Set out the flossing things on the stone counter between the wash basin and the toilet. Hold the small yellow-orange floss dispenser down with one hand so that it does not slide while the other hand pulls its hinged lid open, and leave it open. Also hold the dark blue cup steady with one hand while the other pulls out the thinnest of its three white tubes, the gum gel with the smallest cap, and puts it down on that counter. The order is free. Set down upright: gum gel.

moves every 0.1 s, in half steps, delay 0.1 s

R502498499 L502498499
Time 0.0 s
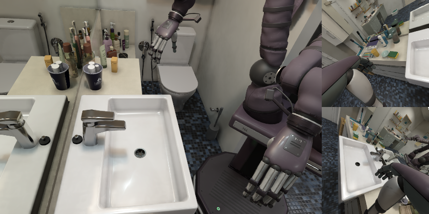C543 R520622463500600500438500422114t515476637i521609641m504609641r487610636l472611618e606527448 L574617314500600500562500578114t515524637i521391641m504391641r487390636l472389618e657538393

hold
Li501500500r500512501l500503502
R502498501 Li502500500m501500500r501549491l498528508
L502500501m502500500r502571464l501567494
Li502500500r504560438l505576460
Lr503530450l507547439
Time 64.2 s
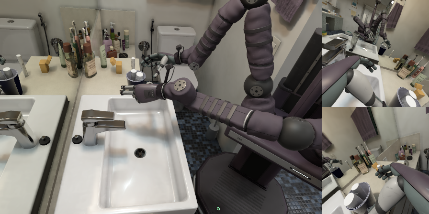C543 R501653480426552458451500587114t515475637i521609640m504610641r487610636l472610619e590548449 L490645430467553578592500539104t515517640i524398640m506398640r491467570l478468562e611612346

hold
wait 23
R487514488t500502501i500498501m500498500r500498500l500499501
R467530477i500498501
R451544467500498500500i500498500
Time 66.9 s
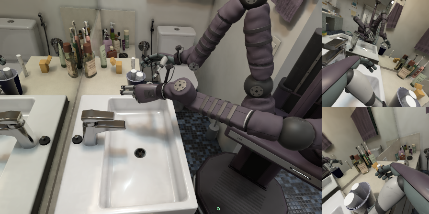C543 R499655478426552458451500587114t515477638i521608641m504608641r487609636l472610619e588549450 L490645430467553578592500539104t515517640i524398640m506398640r491467570l478468562e611612346

R447546466
R451542467
R458536470
R470524480
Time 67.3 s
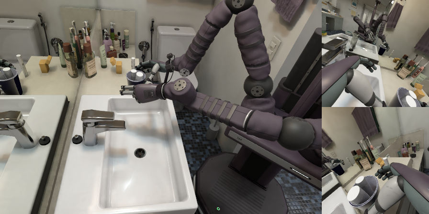C543 R489663472426552457450500586114t515477638i521607641m504608641r487608636l472610619e578555452 L490645430467553578592500539104t515517640i524398640m506398640r491467570l478468562e611612346

R482512489
hold
hold
hold
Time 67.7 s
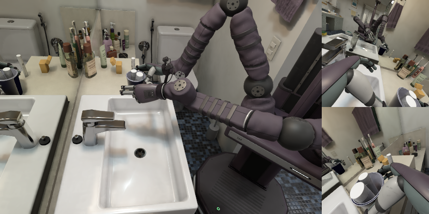C543 R487665471426552457450500587114t515477638i521607641m504608641r487608636l472610619e575556453 L490645430467553578592500539104t515517640i524398640m506398640r491467570l478468562e611612346

Rt500504501i500495500m500496499r500496500l500493502
Rl500491502
Rt500507501i500495500m500496500r500496500
Rt500507500i500495500m500494500r500496500l500495500
Rt500506500i500495500r500496500l500495500
Rt500506500i500495500m500495500r500496500
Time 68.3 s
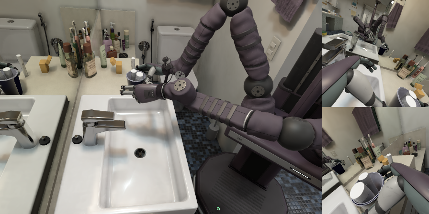C543 R487665471426552457450500587099t515487639i521600641m504601640r487602636l472599621e575556453 L490645430467553578592500539104t515517640i524398640m506398640r491467570l478468562e611612346

Rt500507500i500495500m500495500r500496500l500496500
Rt500507500i500495500m500495500r500496500l500496500
Rt500501500i500495500m500495500r500496500l500496500
R502498501i501500500m500495500r500496500l500496500
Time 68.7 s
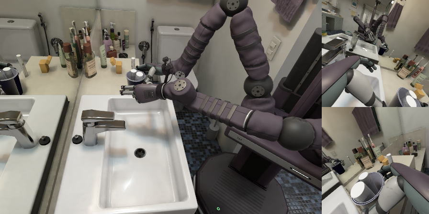C543 R487665471426552457450500587087t515493639i521595640m504595640r487597636l472593621e575556453 L490645430467553578592500539104t515517640i524398640m506398640r491467570l478468562e611612346

Rm500495500r500495500l500496500
Rt500504500i500499500m500501500r500493500l500499500
Rt500510501i500495500m500500501l500501500
Rt500514501i499493500m500498500
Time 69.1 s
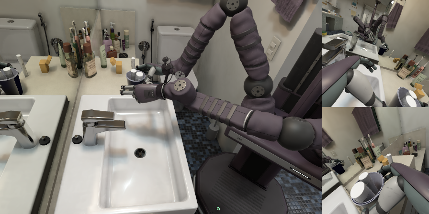C543 R487665471426552457450500587086t515493639i521595640m504594641r487590636l472590621e575556453 L490645430467553578592500539104t515517640i524398640m506398640r491467570l478468562e611612346

R500496500500502500500i500492500m500496499
R483488504500512500500t500512501m500495499
R459478506500524500500i500491500
R430472509499530502500t501512501r500499500
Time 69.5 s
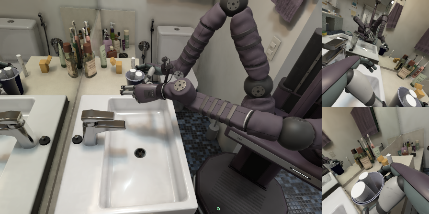C543 R484664472424552462456500590085t514494640i521594640m504594640r487589636l472591621e575556452 L490645430467553578592500539104t515517640i524398640m506398640r491467570l478468562e611612346

R410474512499530502500t502512501
R398480513500528500500
R391486513500526500500
R392492511500526500500e444542494
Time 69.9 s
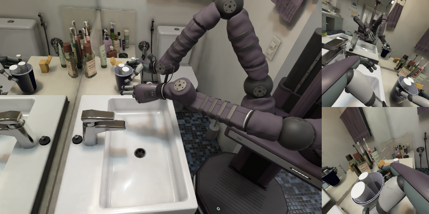C543 R466661475418552476472500596085t514494640i521594640m504594640r487589636l472591621e569560450 L490645430467553578592500539104t515517640i524398640m506398640r491467570l478468562e611612346

R391496513500526500500
R392500511500526500500 L504498501
R392504511500526500500
R401510505500526500500t503512501
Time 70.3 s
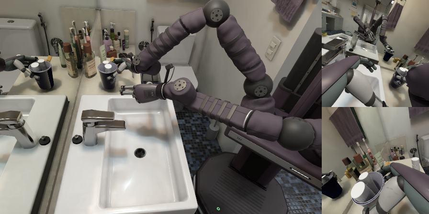C543 R446661478415552490488500599085t514494640i521594640m504593640r487589636l472591621e558569448 L490645430467553578592500539104t515517640i524398640m506398640r491467570l478468562e611612346

R414512505499526502500
R437514502499526502500
R461514500499522502500
R484510500500514500500
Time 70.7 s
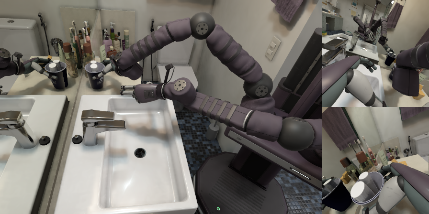C543 R432665479415552503503500600085t515494640i521594640m504593640r487588636l472591621e548580445 L490645430467553578592500539104t515517640i524398640m506398640r491467570l478468562e611612346

R496502501
hold
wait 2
Rt500506501i500496500m500498500
Rt499500500i499500500m500500501
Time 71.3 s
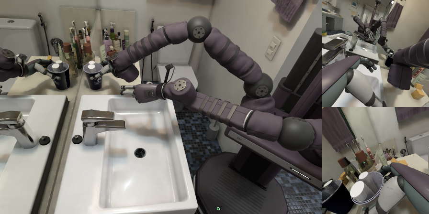C543 R431665480415552505506500600085t516494640i521594640m504593640r487588636l472591621e547581445 L490645430467553578592500539104t515517640i524398640m506398640r491467570l478468562e611612346

R502498501t500498500i500502500m500502500r500502500l500502500
Rt500496500i500504500m500504500r500505500l500505500
Rt500489500i500510500m500511500r500515500l500513500
Rt500484498i500513500m500513500r500517500l500517498
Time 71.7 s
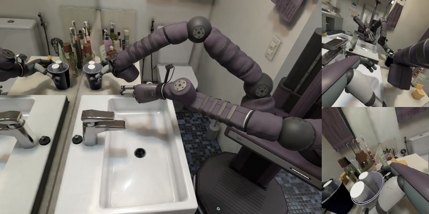C543 R431665480415552505506500600092t516490640i521597640m504596640r487592636l472595621e547581445 L490645430467553578592500539104t515517640i524398640m506398640r491467570l478468562e611612346

Rt500489498i500509500m500509500r500514500l500512498
hold
hold
hold
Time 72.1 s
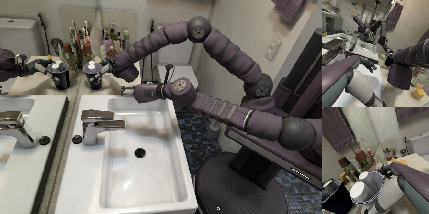C543 R431665480415552505506500600114t516477638i521608640m504607641r487608636l472609619e547581445 L490645430467553578592500539104t515517640i524398640m506398640r491467570l478468562e611612346

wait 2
R515488500
R535472499
R554450498
R566432499
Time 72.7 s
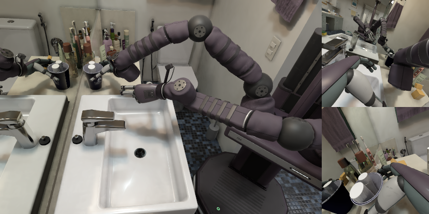C543 R435663479415552505506500600114t516477638i521608640m504607641r487608636l472608620e551576445 L490645430467553578592500539104t515517640i524398640m506398640r491467570l478468562e611612346

R567418497
R565410498
R558408499
R552410499
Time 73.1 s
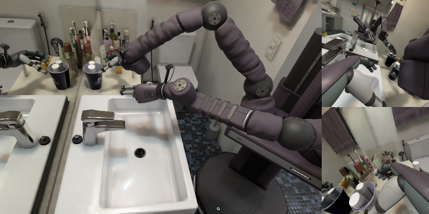C543 R446649479415552505506500600114t516477638i521608640m504607641r487608636l472608620e563563445 L490645430467553578592500539104t515517640i524398640m506398640r491467570l478468562e611612346

R546420498
R540434498
R532454498
R518474501
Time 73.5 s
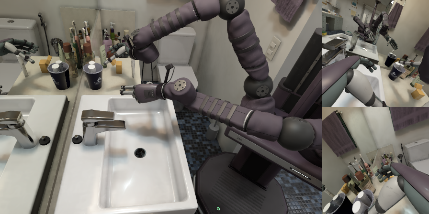C543 R454636478415552505506500600114t516477638i521608640m504607641r487608636l472608620e573555446 L490645430467553578592500539104t515517640i524398640m506398640r491467570l478468562e611612346

hold
hold
hold
hold
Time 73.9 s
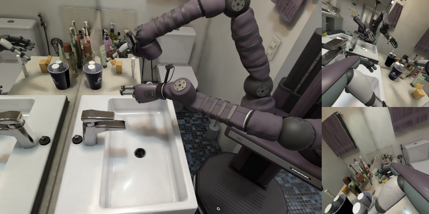C543 R455634478415552505506500600114t516477638i521608640m504607641r487608636l472608620e574555446 L490645430467553578592500539104t515517640i524398640m506398640r491467570l478468562e611612346

hold
hold
hold
hold
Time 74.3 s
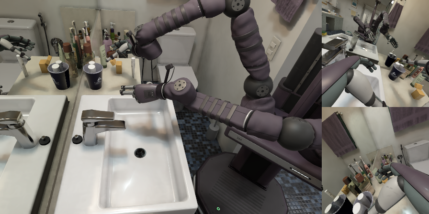C543 R455634478415552505506500600114t516477638i521608640m504607641r487608636l472608620e574555446 L490645430467553578592500539104t515517640i524398640m506398640r491467570l478468562e611612346

hold
hold
hold
hold
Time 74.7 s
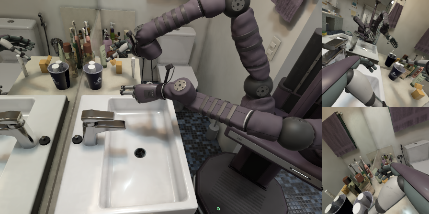C543 R455634478415552505506500600114t516477638i521608640m504607641r487608636l472608620e574555446 L490645430467553578592500539104t515517640i524398640m506398640r491467570l478468562e611612346

done
